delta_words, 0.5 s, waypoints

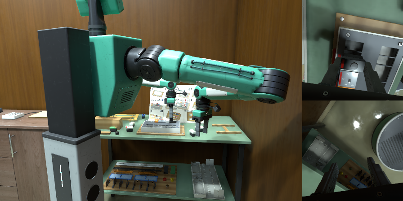R 254 370 998, -1 100 0, -74 -1 -68, 56. L 128 364 1320, 0 100 0, -14 0 -99, 44. Base. Camera 459, 0 20 98, 100 2 0

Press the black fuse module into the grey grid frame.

R right 1 near 1 L down 12 away 1 tipaway 0 close 16
